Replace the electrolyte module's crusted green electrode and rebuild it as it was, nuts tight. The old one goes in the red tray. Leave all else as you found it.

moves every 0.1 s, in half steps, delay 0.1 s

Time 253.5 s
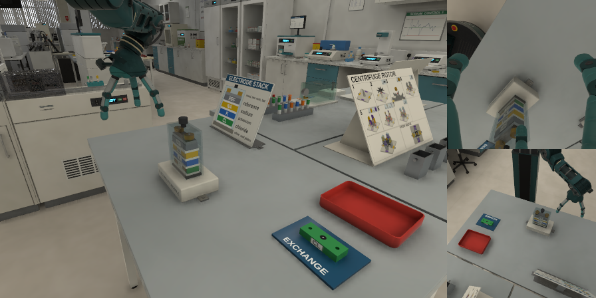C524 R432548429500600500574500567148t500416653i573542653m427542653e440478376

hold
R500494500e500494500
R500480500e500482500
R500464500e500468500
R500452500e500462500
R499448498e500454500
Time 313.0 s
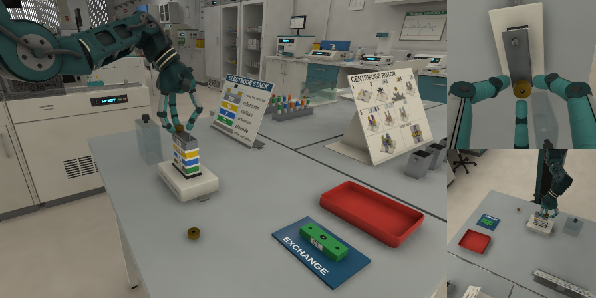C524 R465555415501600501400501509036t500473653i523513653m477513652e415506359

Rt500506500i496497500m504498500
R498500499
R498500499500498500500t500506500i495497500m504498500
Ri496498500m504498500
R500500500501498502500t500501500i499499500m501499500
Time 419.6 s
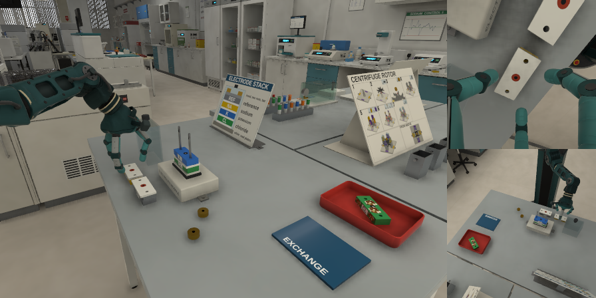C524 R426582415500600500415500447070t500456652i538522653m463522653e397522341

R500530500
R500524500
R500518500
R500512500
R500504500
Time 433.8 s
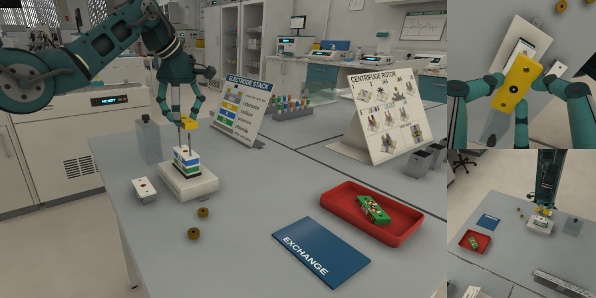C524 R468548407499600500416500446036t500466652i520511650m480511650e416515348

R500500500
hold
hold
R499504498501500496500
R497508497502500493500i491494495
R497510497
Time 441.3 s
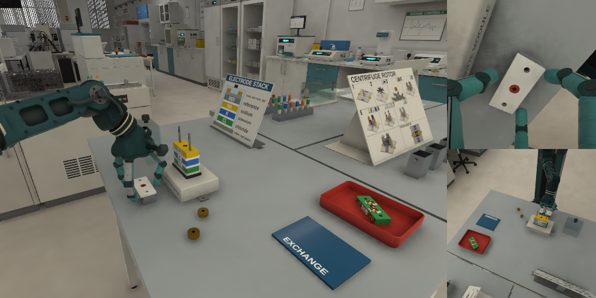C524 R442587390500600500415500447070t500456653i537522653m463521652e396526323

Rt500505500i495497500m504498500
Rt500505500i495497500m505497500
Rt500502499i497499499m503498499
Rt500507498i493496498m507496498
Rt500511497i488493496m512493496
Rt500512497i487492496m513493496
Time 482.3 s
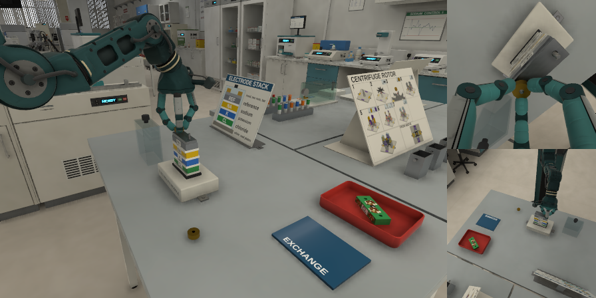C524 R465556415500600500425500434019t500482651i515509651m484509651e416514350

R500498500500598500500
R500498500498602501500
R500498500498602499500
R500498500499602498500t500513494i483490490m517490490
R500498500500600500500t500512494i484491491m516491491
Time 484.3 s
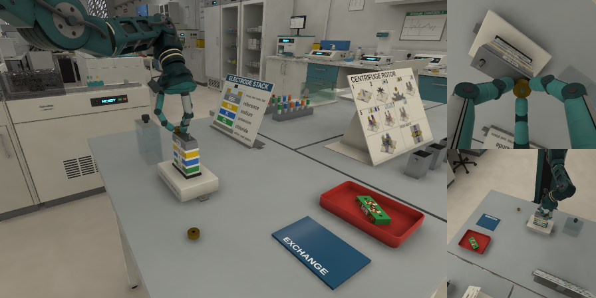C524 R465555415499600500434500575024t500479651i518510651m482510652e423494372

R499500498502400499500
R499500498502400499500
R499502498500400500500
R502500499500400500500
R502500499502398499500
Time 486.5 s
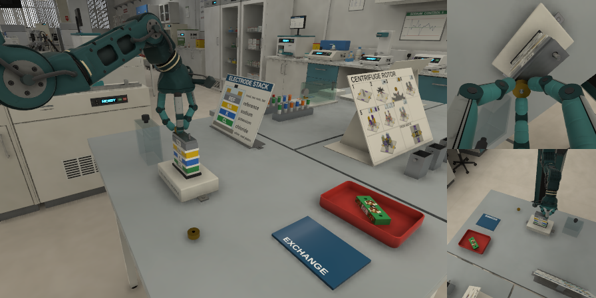C524 R465555415500600500428500431020t500482653i516509652m483510652e416514350

R500500500498562501500i475486483m525486483
R500500500498590501500i476486484m524486484
R500498500500600500500
R500498500500602500500
R500498500498602501500
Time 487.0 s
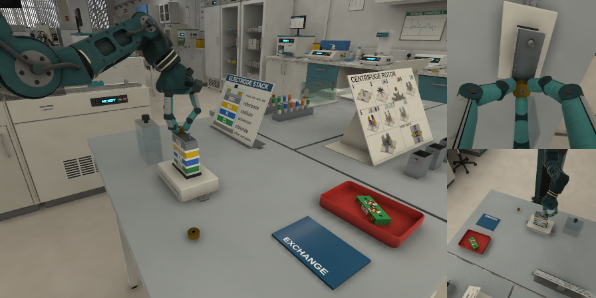C524 R465556415500600500401500488018t500483652i515509651m484509651e416511355

R500498500498602501500
R500498500499602498500
R500498500499600498500
R500498500500600500500
R498498499499580502500
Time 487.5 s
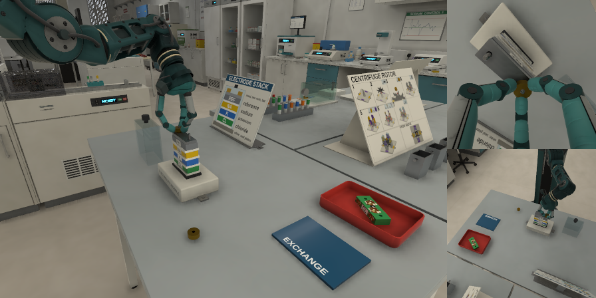C524 R466556415501600500429500571018t500483651i517510652m486508651e421499368

R498498501500542500500
R501498502500514500500
hold
hold
Rt500517490
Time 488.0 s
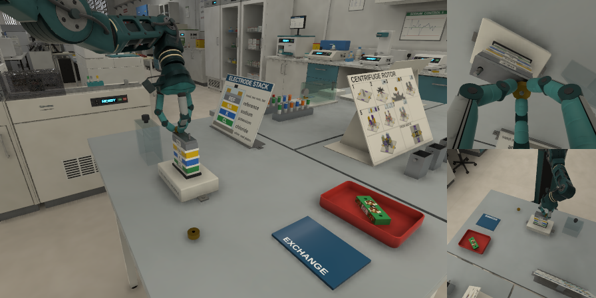C524 R465556414500600499451501587018t500484651i515509651m483510652e424492373

Rt500509496i487493493m514492493
R501498504502498499500t500500501i499500500m501500500
Rt500499500i501500500m499500500
Rt500499500i501501500m499501500
R502502501501474502500t500499499i501501499m498501500
R501502502501432502500t500499499m498501500
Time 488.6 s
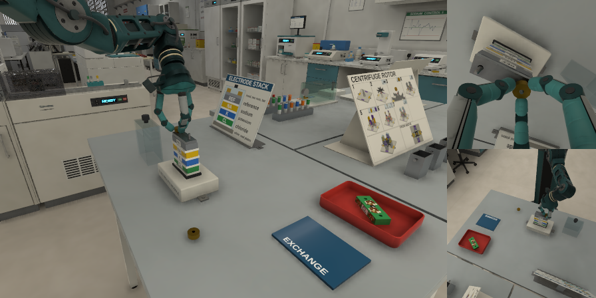C524 R465555415500600500450501587023t500481652i517510652m482511652e424492373

R498502501500400500500t500499499i500500499m499500500
R498500499502388499500
R499498498499412498500
R501500498499456498500
hold
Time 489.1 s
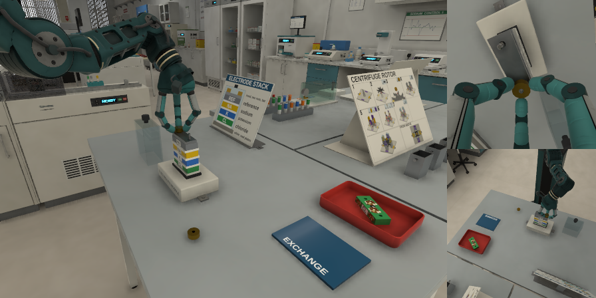C524 R465555415500600499404500528026t500480651i518510651m480511652e417505363

hold
hold
Rt500502501i502501501m503498500
R499500498500502500500
Rt500502501m503498501
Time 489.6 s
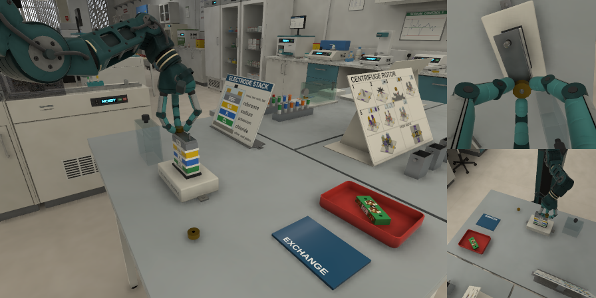C524 R465555415500600499403500523026t500480651i519511652m481511652e417506362

R500500500500502500500t500498500m504498500
R500500500500504500500t500503499i495497498m504497498
R500500500500510500500t500509496i488493495m511494494
R500500500500546500500t500510496i488493494m511493493
R500500500500586500500t500510495i489494494m512493493
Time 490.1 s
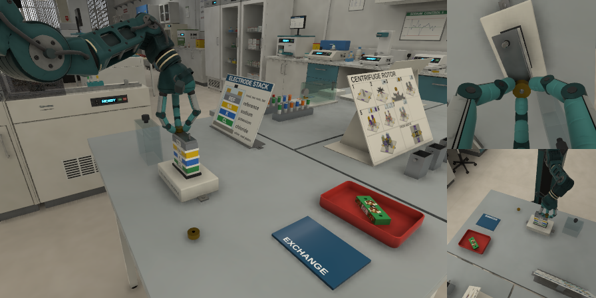C524 R465556415500600500404500527021t500482652i517510651m484509652e417506362

R500500500500608500500t500512494i487493493m514492491
R499500498498606501500t500514493i485491492m516491491
R497498497498568501500t500515492i481489489m517490490
R498498499500528500500t500517491i479488487m520488488
R499498498t500519490i477487485m523487485
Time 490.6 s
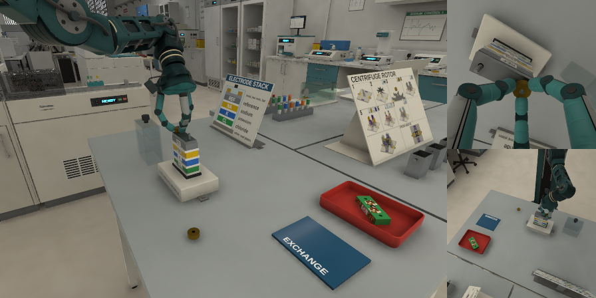C524 R465556415500600500449501586019t500483651i516510651m485509651e424492373

Ri478487486
hold
hold
Rt500510496i488493494m512493494
R500498500500502500500t500499500i499500500m501500500
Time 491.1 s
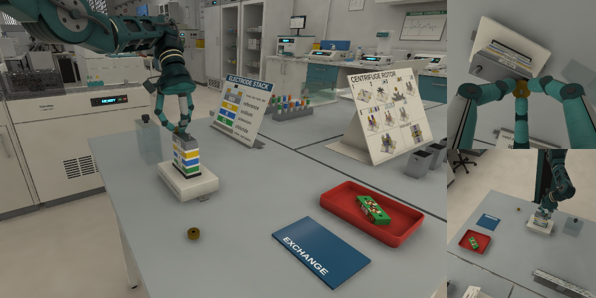C524 R465556415500600500451500587019t500483651i516509651m485509651e424492373

Ri501500500m499500500
Rt500499500i501501500m499501500
Rt500499499i501501499m499501499
Rt500498499i502501499m498501499
R500498500t500495500i505503500m495503500
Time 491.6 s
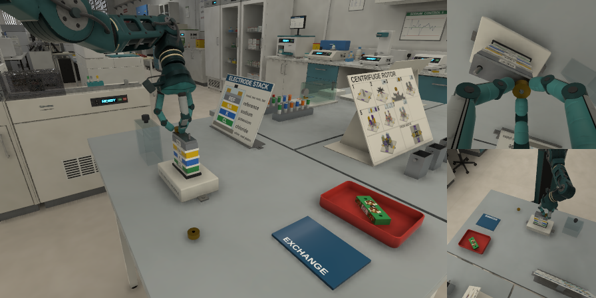C524 R465555415500600500452500588024t500480651i518511651m482510651e425491373

R500496500t500495501i505503501m495503501
R500492500500494500500t500496501i503502501
R500486500500486500500i501501501m498501501
R500474500500478500500
R499464498500472500500
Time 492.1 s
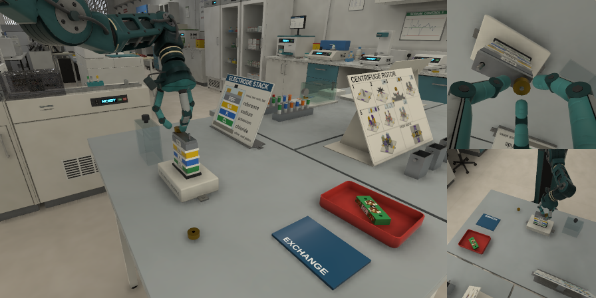C524 R465553415500600500446500584036t500474652i523513652m477513652e424492373

R502462491500466500500t500499500
R503466481500464500500
R510482460500468500500
R515500440500470500500
R520516422500472500500
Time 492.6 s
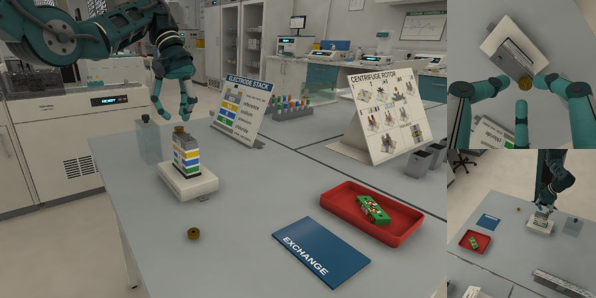C524 R467546409500600500424500565036t500473652i523513652m477513652e421500366

R521526409500474500500
R522532403500476500500
R523534401500476500500
R523534403500476500500
R523532403498476499500
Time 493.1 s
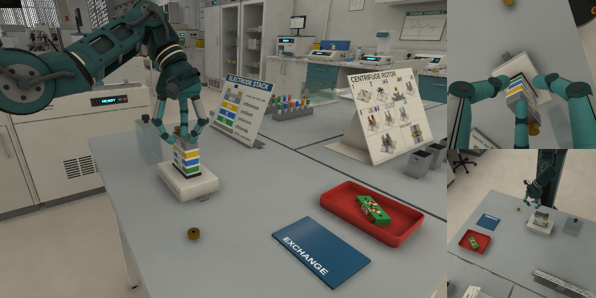C524 R472553385500600500411500546036t500473652i523513652m477513652e418515347

R522532403499476498500
R523534407500476500500
R520542414500478500500
R518550427500482500500
R512560445499486498500
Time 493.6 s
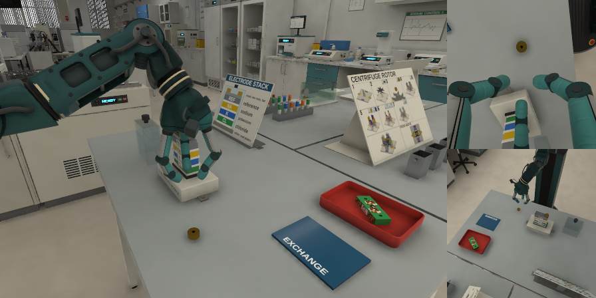C524 R478563361500600500403500526036t500473652i523513652m477513652e411522329

R509566462499492498500
R504568478499496498500
R502564491500498500500
R499552498
R499540498
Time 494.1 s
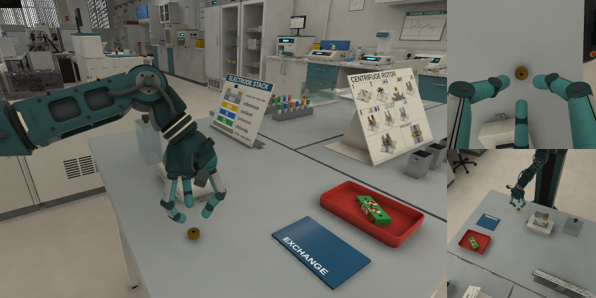C524 R480579354499600500402499520036t500473652i523513652m477513652e407524323

R499524498
hold
hold
hold
R501510502
R501520502
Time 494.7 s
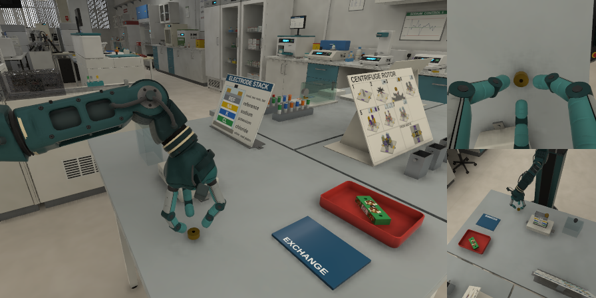C524 R480583354500600500402500520036t500473652i523513652m477513652e407524323

R501528502
R500530500
R500526500
R500518500501500498500
hold
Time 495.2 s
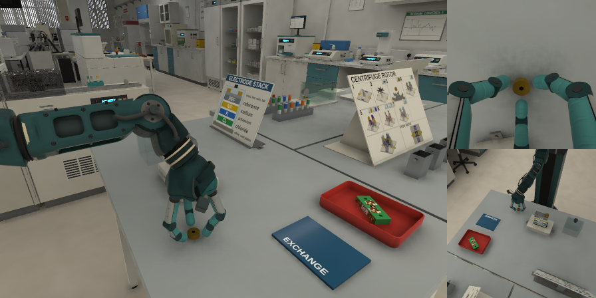C524 R480590354500600500402500520036t500473652i523513652m477513652e407524323

R499504498
R500500500
hold
Rt500502500i498499500m502499500
Rt500508500i494496500m507496500
R499502498499500502500t500501500i499499500m501499500
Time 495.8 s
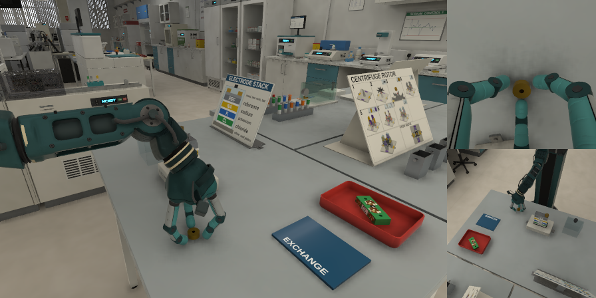C524 R480591354501600500402501520036t500474652i523513652m477513652e407524323

Rt500504499i494497498m506496498
Rt500503500i497498500m503498500
R500500500
Rt500503501i502501501m498501501
Rt500502499i497498498m503498498
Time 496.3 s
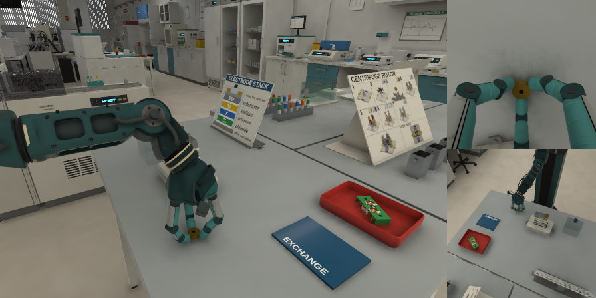C524 R480591354500600500402500520023t500480652i517510652m483510652e407524323

R500498500t500505497i492495496m509495495
R500480500t500509495i487493494m514492493
R499458504500498500500m512493494
R498436517500490500500
R495424535500482500500i490494495
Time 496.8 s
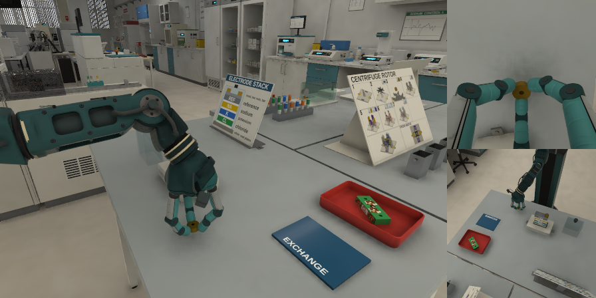C524 R480586355500600500402500519020t500482651i516509651m484509651e407524323

R494428553500472500500
R492438569500464500500
R491446575500462500500
R492446577500462500500
R491448575501460502500
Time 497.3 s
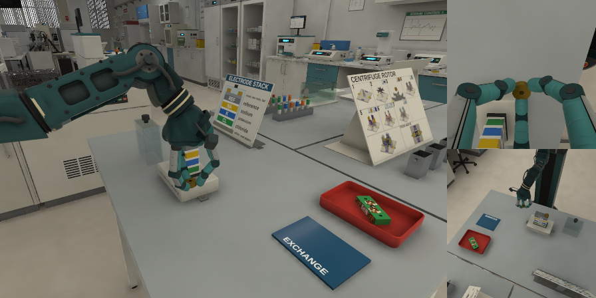C524 R478569370500600499400500491020t500482651i516509651m484509651e409523327

R491448575501460502500
R491448575502460501500
R491446575502460499500
R491448573500462500500
R492452569500466500500
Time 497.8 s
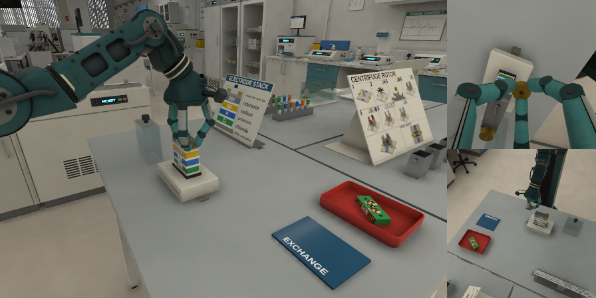C524 R475555390501600500410500456020t500482651i516509651m484509651e415519337

R492462556501472502500
R494472541502478501500
R496494524502486501500
R498512509500494500500
R501514502
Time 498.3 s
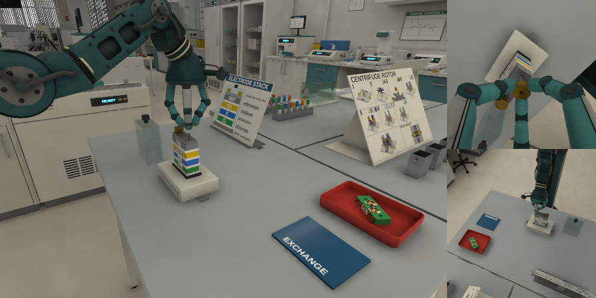C524 R474549401500600500421500439020t500482651i516509651m484509651e419515345

hold
R500500500
hold
R499500498
R501504498502500499500m511492495
R501508498m511492495
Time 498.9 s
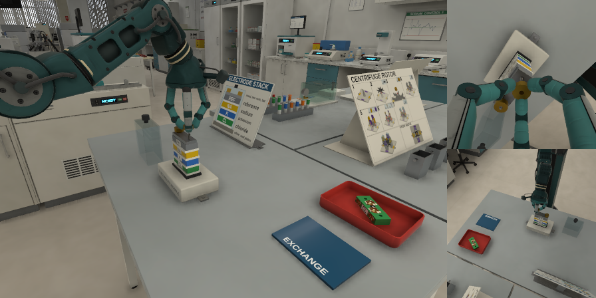C524 R474550401500600499421500439020t500482651i516509651m484509651e419515345

R501510498m511492494
R502510499m511492494
R500510500m511492494
R500510500m511492494
Rm511492494
